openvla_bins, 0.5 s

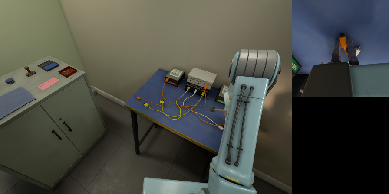R 471 154 777, 22 75 63, -38 66 -65, 15. Base. Camera 679, 0 -70 -71

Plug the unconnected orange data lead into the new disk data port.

128 121 122 128 127 127 0 128 128 128
